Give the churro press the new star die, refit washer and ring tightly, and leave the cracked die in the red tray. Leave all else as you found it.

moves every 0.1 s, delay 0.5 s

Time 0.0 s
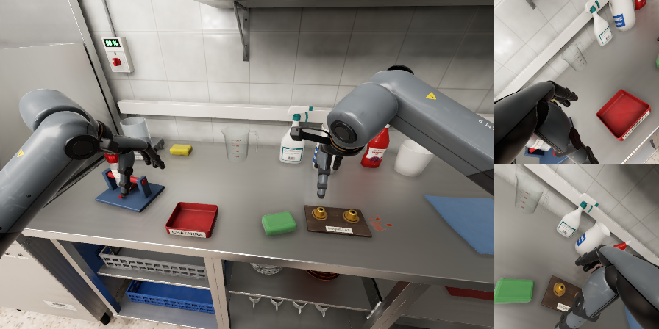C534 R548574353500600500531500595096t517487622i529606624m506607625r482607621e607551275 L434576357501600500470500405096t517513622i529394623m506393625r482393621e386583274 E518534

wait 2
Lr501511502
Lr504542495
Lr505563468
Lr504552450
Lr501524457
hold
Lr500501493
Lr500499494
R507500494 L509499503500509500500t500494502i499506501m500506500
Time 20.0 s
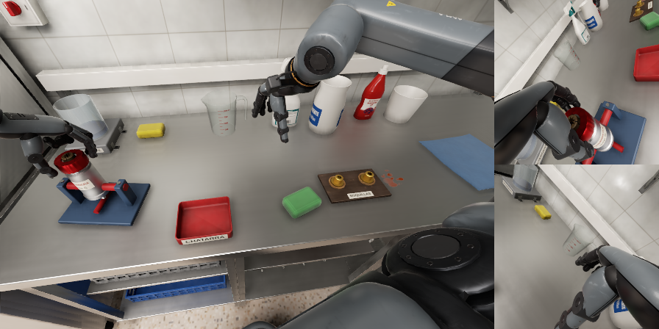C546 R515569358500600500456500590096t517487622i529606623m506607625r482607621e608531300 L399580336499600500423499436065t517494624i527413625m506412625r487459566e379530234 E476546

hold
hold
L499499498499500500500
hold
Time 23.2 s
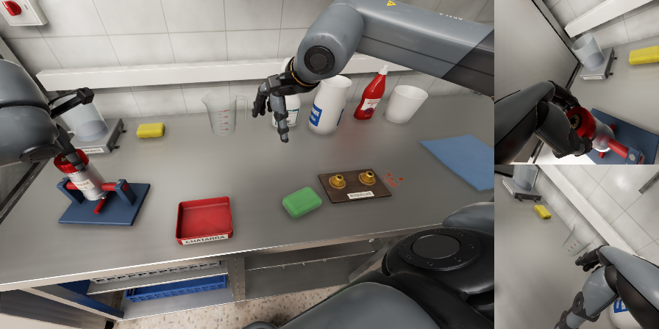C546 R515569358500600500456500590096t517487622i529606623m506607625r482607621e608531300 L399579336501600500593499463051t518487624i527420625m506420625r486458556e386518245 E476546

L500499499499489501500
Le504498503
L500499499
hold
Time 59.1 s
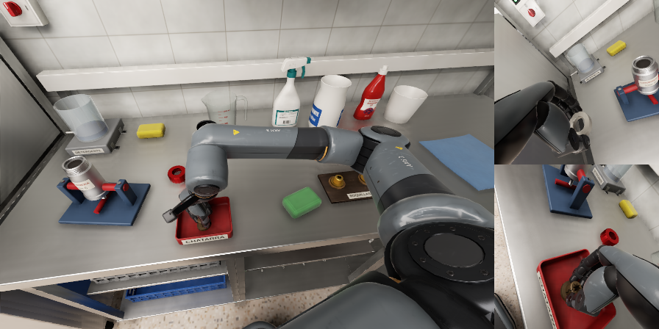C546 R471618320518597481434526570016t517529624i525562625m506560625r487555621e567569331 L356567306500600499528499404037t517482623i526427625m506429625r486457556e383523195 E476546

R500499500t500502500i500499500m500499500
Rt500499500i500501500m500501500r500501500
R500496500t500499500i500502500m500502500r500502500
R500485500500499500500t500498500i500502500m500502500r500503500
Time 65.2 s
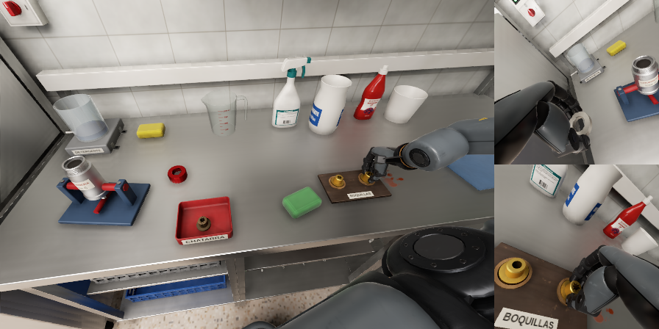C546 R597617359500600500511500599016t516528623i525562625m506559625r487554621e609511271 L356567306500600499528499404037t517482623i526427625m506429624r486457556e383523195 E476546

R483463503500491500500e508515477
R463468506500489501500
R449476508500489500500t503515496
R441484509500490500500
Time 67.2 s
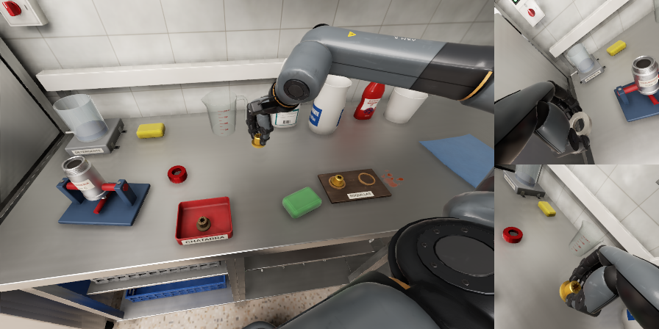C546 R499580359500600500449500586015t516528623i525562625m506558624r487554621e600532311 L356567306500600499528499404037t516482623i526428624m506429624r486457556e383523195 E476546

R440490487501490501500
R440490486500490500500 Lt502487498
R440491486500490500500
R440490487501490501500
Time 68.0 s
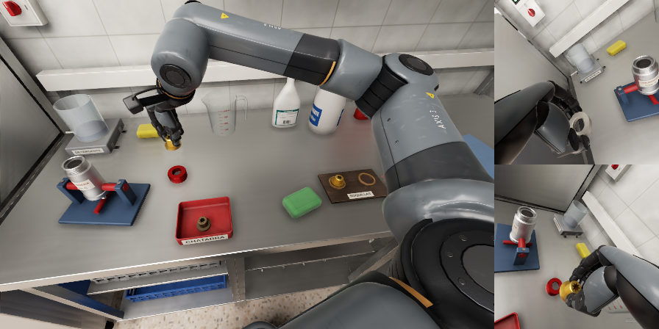C546 R446572346501600499426501567015t517528623i525562625m506558624r487554621e555538335 L356567306500600499528499404037t517482623i526428624m506429624r486457556e383523195 E476546

R443494489501491501500
R448501490500490501500
R464510493500492502500
R484516499
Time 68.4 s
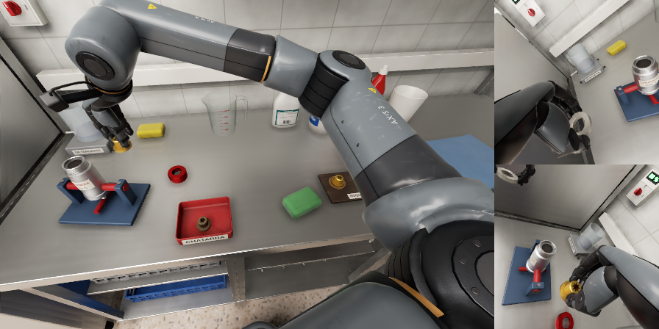C546 R422569341501600499418501557015t517528623i525562625m506558624r487554621e530536334 L356567306500600499528499404037t517482623i526428624m506429624r486457556e383523195 E476546

R497514502
R502506502500500501500
hold
R500499500
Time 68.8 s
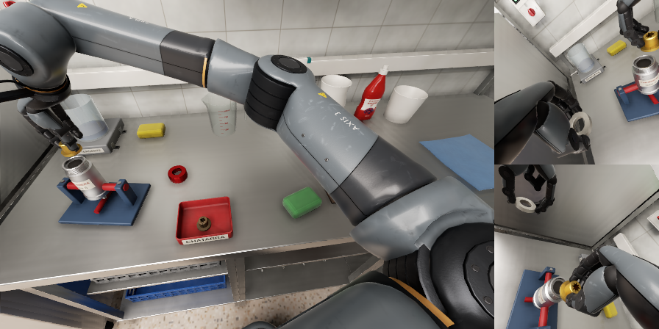C546 R400571336501600500411501545015t517528623i525562625m506558624r487554621e510537326 L357567306500600499528499404037t517482623i526428624m506429624r486457556e384523196 E476546

hold
R500500500
R500501501
R500503500t502515496i499489496m500496499
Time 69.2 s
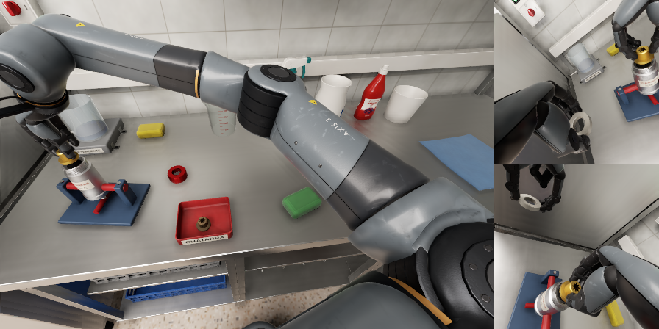C546 R400574336500600500411500545015t517528623i525562625m506558624r487554621e509539326 L356567306500600499528499404037t517482623i526428624m506429624r486457556e383523195 E476546

R500504500
R500504500
R500504500
R500504499
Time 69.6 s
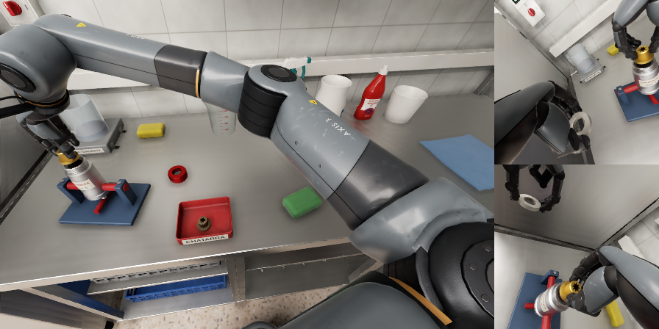C546 R400574336500600500411500545015t517528623i525562625m506558624r487554621e510539326 L356567306500600499528499404037t517482623i526428624m506429624r486457556e384523195 E476546

R500503499
R501503500
R501504500
R500504500
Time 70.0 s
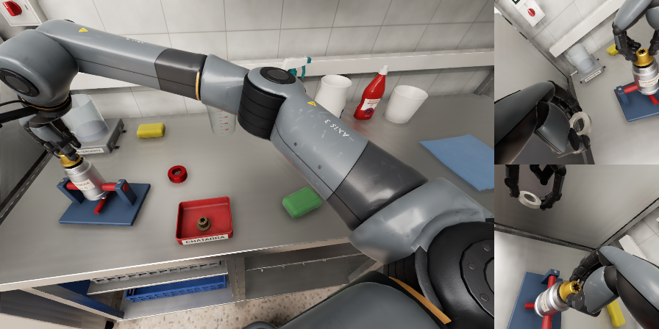C546 R400576337500600500411500545015t516528623i525562625m506558625r487554621e510540326 L356567306500600499528499404037t517482623i526428624m506429624r486457556e384523195 E476546

hold
R500502499
hold
R500499500
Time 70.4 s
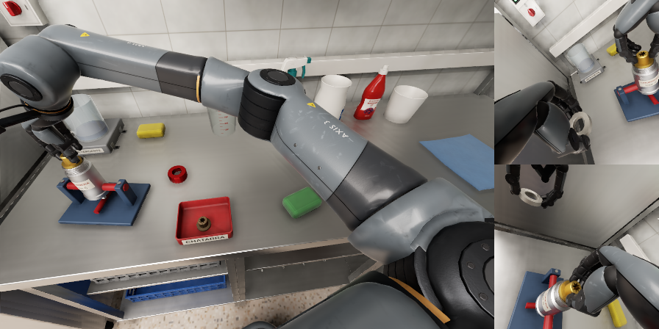C546 R400577337500600500411500545015t516528623i525562625m506558625r487554621e510540326 L356567306500600499528499404037t517482623i526428624m506429624r486457556e383523195 E476546

hold
hold
hold
hold
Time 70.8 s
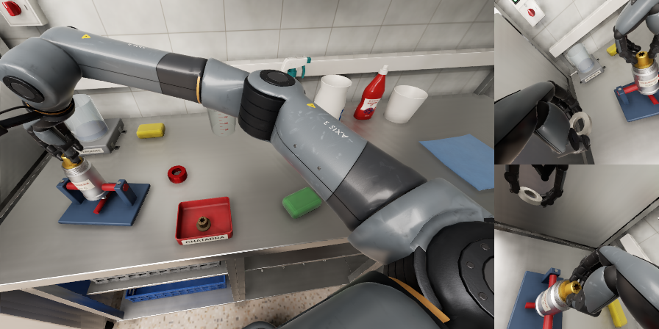C546 R399578337500600500411500545015t516528623i525562625m506558625r487554621e510541326 L356567306500600499528499404037t517482623i526428624m506429624r486457556e383523195 E476546

R500501499t501509498i500494498m500498499
R500501498500501500500t500501500i500499500m500499500 Lt500487498i500506499m500506499
Rt500499500i500501500m500501500r500501500
R501496499500499500500t500498500i500501500m500502500r500502500
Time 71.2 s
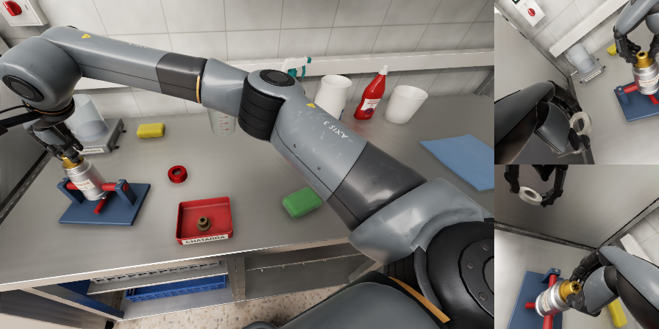C546 R399578337500600500411500545015t516528623i525562625m506558625r487554621e510540326 L356567306500600499528499404037t517482623i526428624m506429624r486457556e384523195 E476546

R501485499500500500500t500498500i500502500m500503500r500503500
R503473500500502500500t500498500i500502500m500503500r500504500 L503499501
R519471503500505500500t501494500i501508500m500511500r499512500 L513498508500499500500
R538476507500509500500t501489500i501512500m500514500r498517500 L526497517500498500500
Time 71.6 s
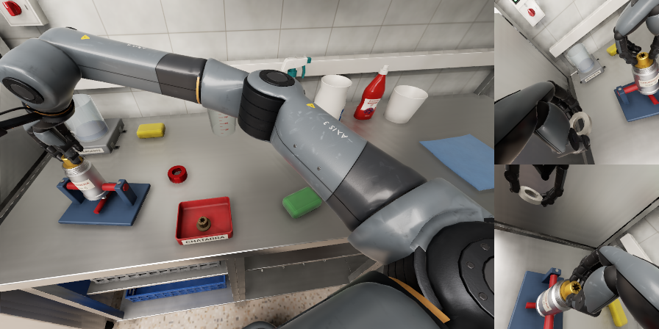C546 R399578336500600500411500546018t516527624i525563625m506559625r487554621e510540326 L356567306500600499528499404037t516482623i526428624m506429625r486457556e383523195 E476546

R554486511500510500500t501485500i502516500m500514500r498520501 L539498527500497500500
R562495512500509499500t500483500i502517500m500516500r498521501 L547499533500496501500
R564500512499508499500t500489499m500514499 L550503536500496501500
R563500511499509499500r499509499 L549506535500496500500e502482537
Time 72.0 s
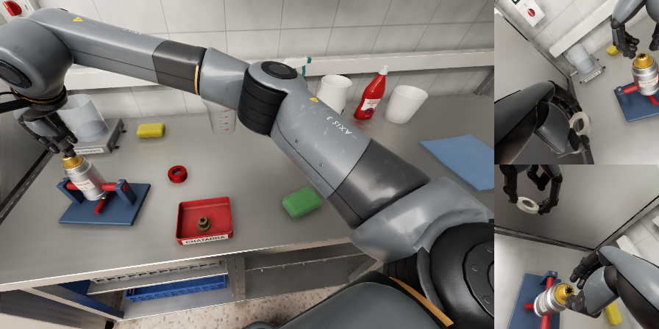C546 R403569337500600500413500549025t516524624i525566625m506564625r486560620e513536327 L359567308500600500528499404037t516482623i526428624m506429625r486457556e384523197 E476546

R563501510500509499500t500499500 L546508532501496500500t502487498e504483537
R563501510500509499500 L542508529501497500500e505486536
R563500510499509499500r500501500 L533508522500498500500
R563501511499509498500 L523505515500498500500
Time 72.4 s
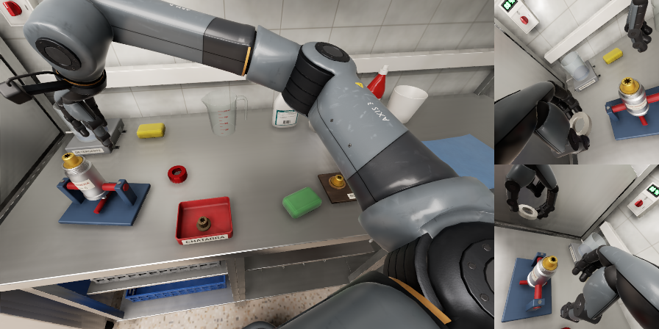C546 R427565341499600500420499560063t517506624i527586625m506584625r484585622e534533334 L377567321500600499533499406037t516482623i526428624m506429625r486457556e382518207 E476546

R562501511499509499500 L511503507
R562502510499510499500
R563502509500510499500 L500500499501500500500
R562503509500509499500
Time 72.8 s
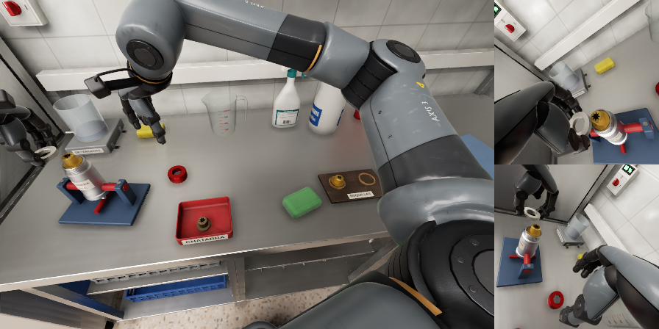C546 R454565346499600500429499571067t517505624i527588625m506588624r484588621e560533334 L395571334500600499538499407037t516482623i526428624m506429625r486457556e384511223 E476546

R561505510499509499500
R558505511499508499500
R548504509499507499500
R536503506500506499500
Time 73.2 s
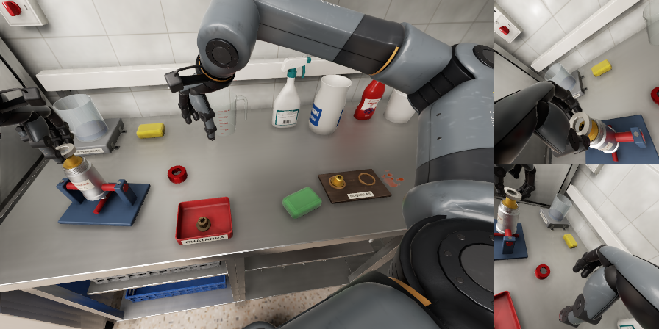C546 R481566351499600500440499580067t517505624i527588625m506588624r484589621e585532324 L398571336500600499539499408037t516482623i526428624m506429625r486457556e385511226 E476546

R520502503
L499500500
hold
hold
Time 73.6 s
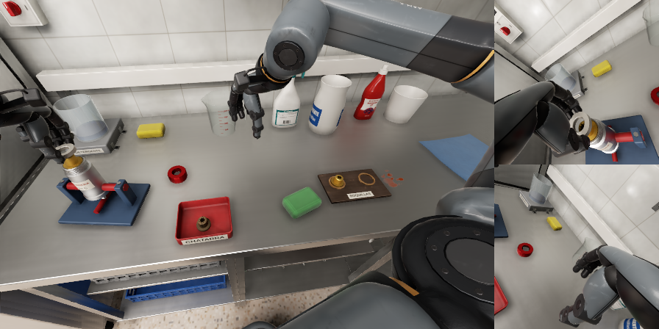C546 R505567355499600500450500587067t517505624i527588625m506588624r484589621e602528306 L398571336500600499539500408037t516482623i526428624m506429625r486457556e384511225 E476546

hold
hold
hold
hold
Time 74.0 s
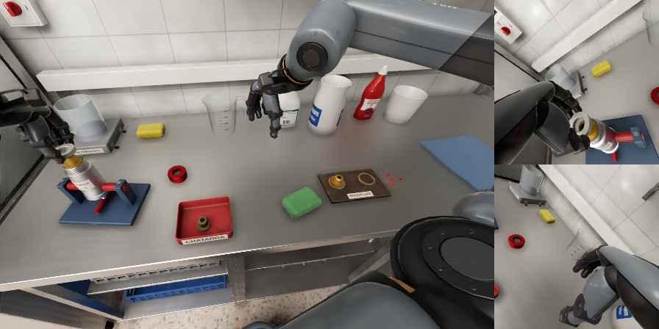C546 R511568356500600500452500588067t517505624i527588625m506588624r484589621e605526301 L398571336500600499539499408037t516482623i526428624m506429625r486457556e385511225 E476546

hold
hold
L500501500
L500503500
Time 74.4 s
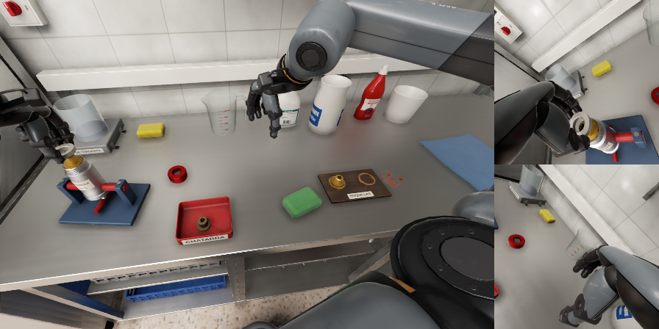C546 R511568356500600500452500588067t517505624i527588625m506588624r484589621e605526302 L398571336500600500539500408037t516482623i526428624m506429625r486457556e385511225 E476546

L500504500
L500505500
L500505500
L500505500
L500504500
L500506500
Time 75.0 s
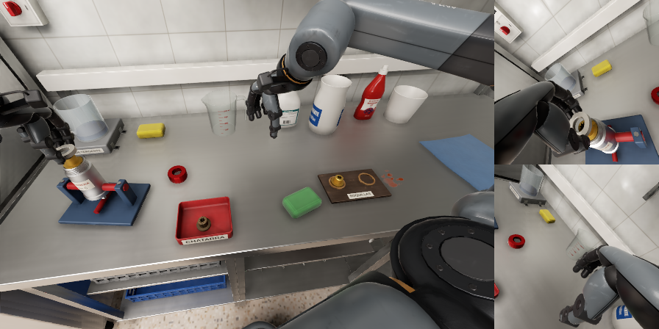C546 R511568356500600500452500588067t517505624i527588625m506588624r484589621e605526302 L398573336500600500539500408037t516482623i526428624m506429625r486457556e384511226 E476546

L500507500
L500505500
L500504500
L500504500
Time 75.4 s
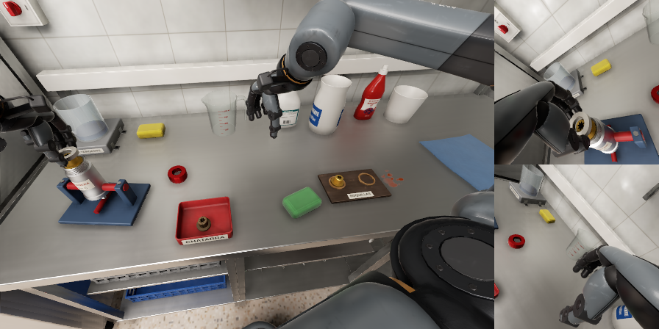C546 R511568356500600500452500588067t517505624i527588625m506588624r484589621e605526302 L398574337500600500539500408037t516482623i526428624m506429625r486457556e384512226 E476546

L500505500
L499505500
L500505500
L500504500
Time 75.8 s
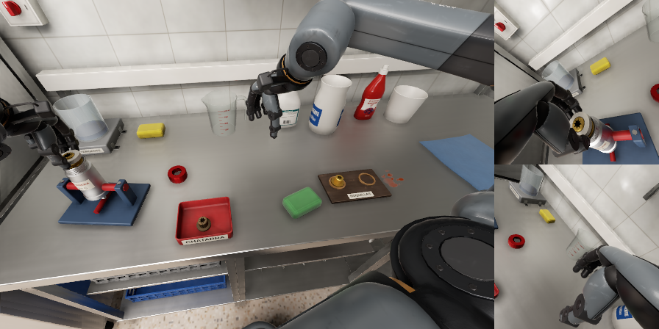C546 R511568356500600500452500588067t517505624i527588625m506588624r484589621e605526302 L398577336500600499539499408037t516482623i526428624m506429625r486457556e384512226 E476546

hold
hold
hold
L500500500500500500500
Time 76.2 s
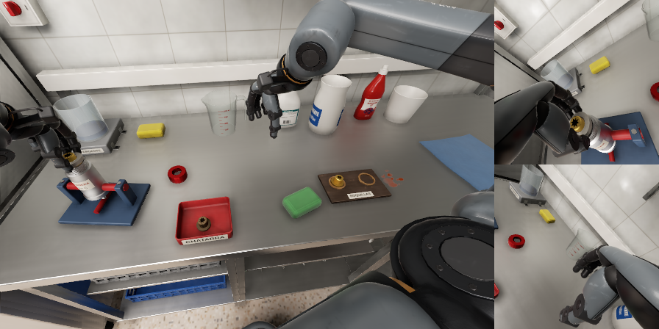C546 R511568356500600500452500588067t517505624i527588625m506588624r484589621e605526302 L398579337500600500539500408037t517482623i526428624m506429625r486457556e384513227 E476546

hold
hold
hold
L500500500
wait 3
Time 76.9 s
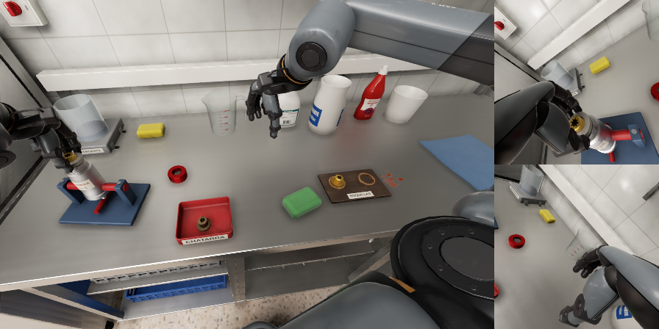C546 R511568356500600500452500588067t517505624i527588625m506588624r484589621e605526302 L398579337500600500539500408037t517482623i526428624m506429625r486457556e384513227 E476546

L500501500t502491499i500504500m500505499
L500502500500501499500t500497500i500501500m500501500
Lt500501500i500499500m500499500
L500499500499499500500t500501500i500499500m500499500
L500488500t500502500i500498500m500498500
L502474502500500500500t500502500i500498500m500497500
L513467508t500506500i501494500m500492500r500501502
L527469515t500511500i501488500m500486500r500502506
L541482524t500514500i502484500m500483499r500502508e516484532
L550495530t500514500i501484500m500484499r500502506e521485541
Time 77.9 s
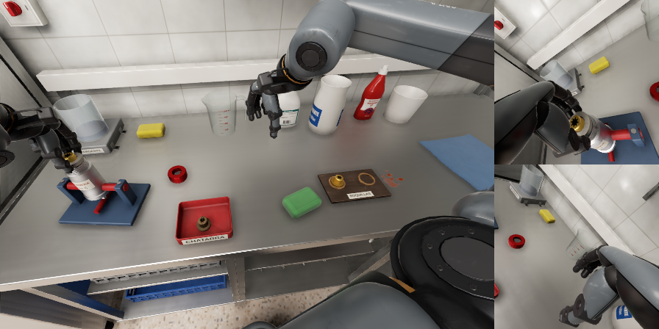C546 R511568356500600500452500588067t517505624i527588625m506588624r484589621e605526302 L398577336500600499539499408041t517484623i526426624m506428625r486457556e384513227 E476546

L552507532t500509500r500501505e523490545
L550515530r500500503e523496544
L544529525
L536542520501500500500
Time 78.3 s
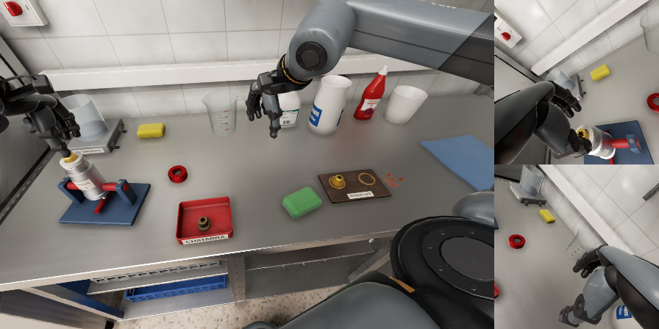C546 R511568356500600500453500588067t517505624i527588625m506588624r484589621e605526302 L406565342501600500539499408059t517492624i527417625m506417625r487459560e388507234 E476546

L527552515
L522557512e512521530
L518556510e512523528
L515552508e509525524
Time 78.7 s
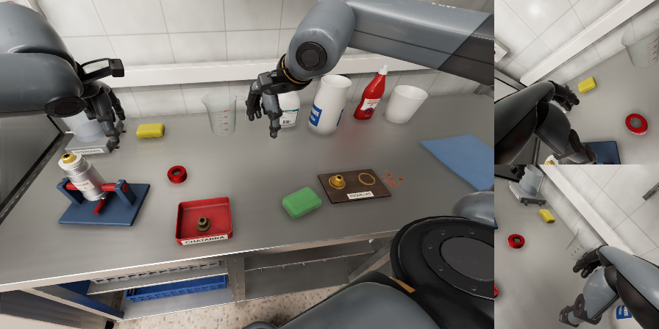C546 R511568356500600500453500588067t517505624i527588625m506588624r484589621e605526302 L428569355500600499539499408083t516504624i528404625m506404624r487460566e398505253 E476546

L509543504e505522517
L503531501
L499516500
hold
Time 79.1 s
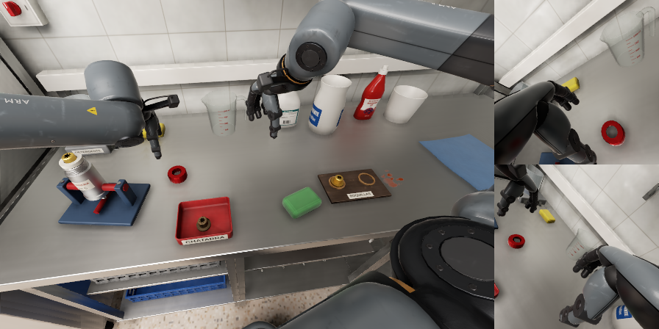C546 R511568356500600500453500588067t517505624i527588625m506588624r484589621e605526302 L441594362500600499539499408083t517504624i528404625m506404624r487460566e404514267 E476546

hold
L500500499
L500501499t500497500i500504500m500504500
L499507500t500495500i499506500m500506500
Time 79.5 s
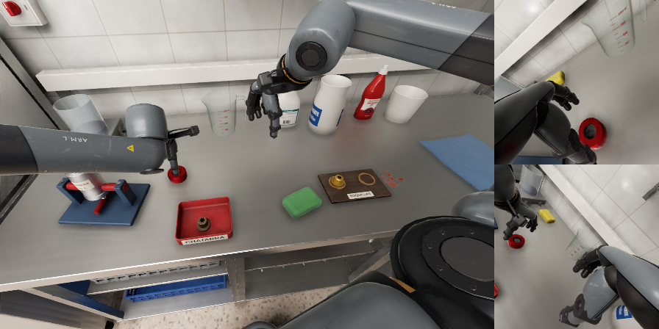C546 R511568356500600500453500588067t517505624i527588625m506588624r484589621e605526302 L444608364500600499539499408083t517504624i528404625m506404624r487460566e405521272 E476546

L499514499
L500518499t500496500i499506500m500505500
L500518499t500496500i499506500m500505500
L499515500t500496500i499506500m500505500
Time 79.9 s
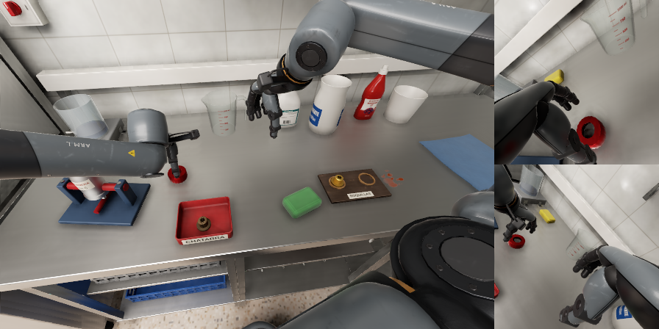C546 R511568356500600500452500588067t517505624i527588625m506588624r484589621e605526302 L443609364500600499538499408083t517504624i528404625m506404624r487460566e405522273 E476546

L500512500t500496500i499505500m500505500e502505503
L500508500t500496500i499505500m500505500
L500505499t500496500i499505500m500505500
L500503499t500496500i500505500m500505500
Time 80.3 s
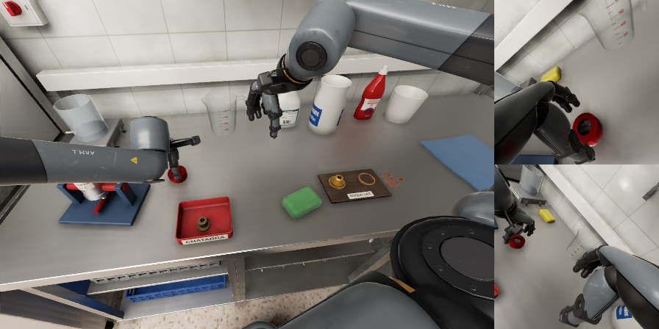C546 R511568356500600500453500588067t517505624i527588625m506588624r484589621e605526302 L443616363500600499538499408069t517497624i527413625m506412624r487460566e405526274 E476546

Lt500496500i500499500m500505500
Lt500495500i500498500m500505500
Lt500491500i500505500m500503500r500500499
Lt501481498i499511499m500507498r500500497
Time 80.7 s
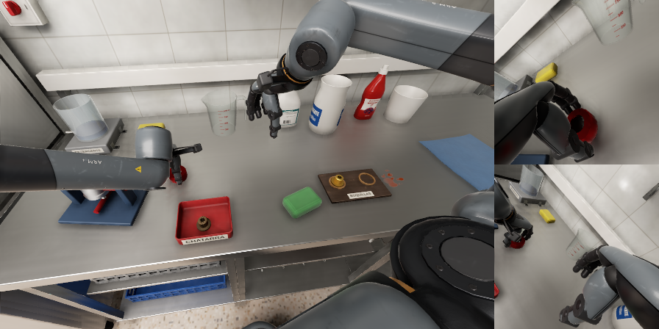C546 R511568356500600500453500588067t517505624i527588625m506588624r484589621e605526302 L443619363500600499538499408059t517493624i527418625m506417624r487460566e405527275 E476546

Lt502473496i499514498m500512497
Lr500500497
Lt502473495i499515498m500514497r500500497
L499500501
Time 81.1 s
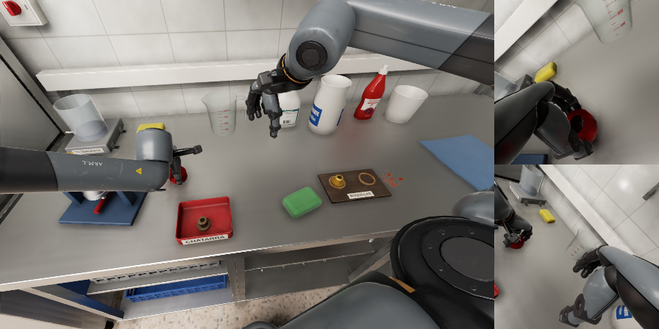C546 R511568356500600500453500588067t517505624i527588625m506588624r484589621e605526302 L443620363500600499538499408053t517490624i526421625m506420625r487460566e405528275 E476546

Lt502473495r500500497
hold
Lr500499497
hold
hold
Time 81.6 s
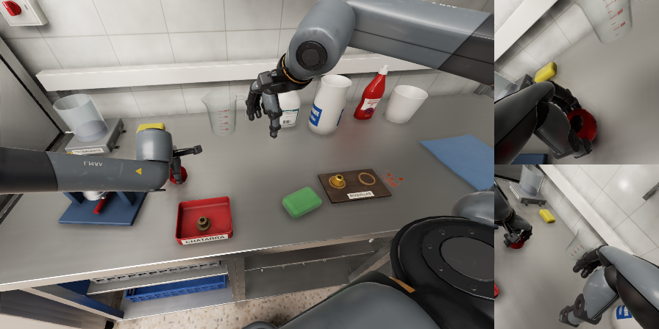C546 R511568356500600500452500588067t517505624i527588625m506588624r484589621e605526302 L443620363500600499538499408050t517488624i526422625m506421624r487460562e405528275 E476546

L500489500r500499498
L500476500500497500500
L499461500500487500500e506477496
L500451500500476500500e514473499
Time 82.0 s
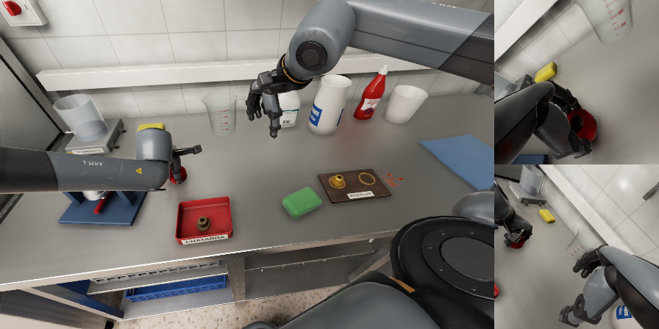C546 R511568356500600500452500588067t517505624i527588625m506588624r484589621e605526302 L443620363500600499538499408050t516488624i526422625m506421624r487459559e405528275 E476546

L500444501500469501500e520472501
L500441500499467502500e523475503
L496441498499466501500e523477502
L490442495499465501500e521479500
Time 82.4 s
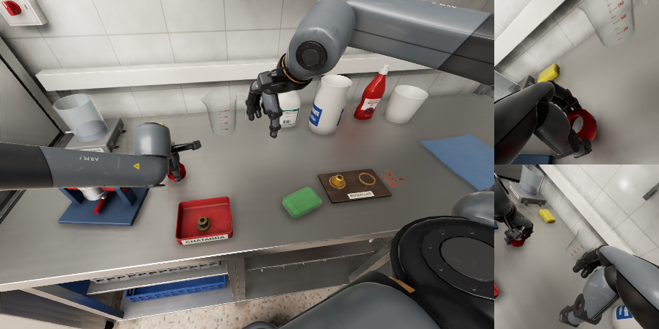C546 R511568356500600500452500588067t517505624i527588625m506588624r484589621e605526302 L443613363500600499543499410050t516488624i526422625m506421624r487458556e406522273 E476546

L480449489499463501500e516483498
L470459482499461502500e510487496
L460472476500460502500e501491494
L453483473500461501500e492494492
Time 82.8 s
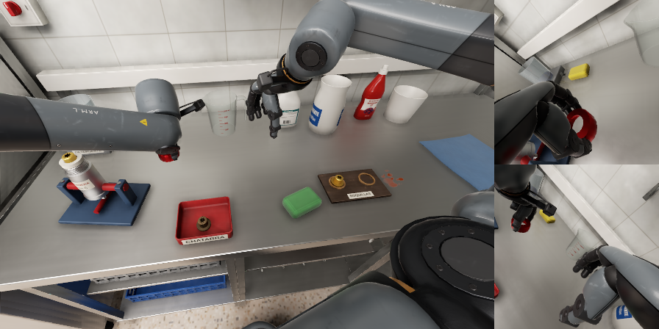C546 R511568356500600500452500588067t517505624i527588625m506588624r484589621e605526302 L442586363501600500582499443050t516488624i526422625m506421624r486458556e414512274 E476546

L449494470499464501500e486497490
L449500469499467501500e490493488
L451504471499469501500e491495489
L457505474499472501500e493497492
